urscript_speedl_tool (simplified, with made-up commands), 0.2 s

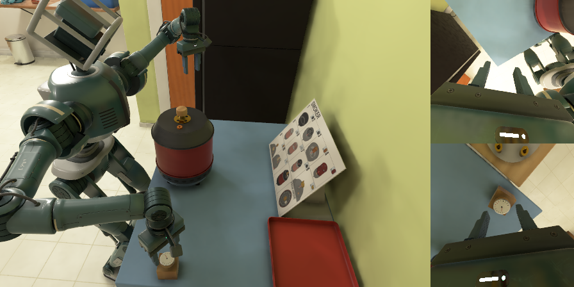R -120 698 390, 0 100 0, -69 0 -72, 58. L -89 468 1092, -1 100 2, -77 0 -63, 50. Base. Camera 803, 2 62 78, 100 -2 0

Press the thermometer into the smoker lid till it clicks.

right: speedl(in_tool([-0.001, -0.003, 0.046, -0.03, 0.06, 0.00]), a=5)
right: rq_move(121)
left: speedl(in_tool([0.000, 0.000, 0.000, 0.00, 0.00, 0.00]), a=5)
left: rq_move(139)
set_base([0.000, 0.000, 0.00])
